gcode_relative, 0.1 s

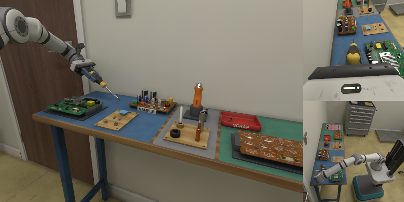R 734 28 110, -13 -82 -56, -99 16 -1, 31. Base. Camera 11 -457 294, 91 26 -33, 28 -96 2

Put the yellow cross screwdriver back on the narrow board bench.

G91 G1 X0.1 Y2.2 Z-8.3 A-0.1 B-0.3 C0.1 S21.9
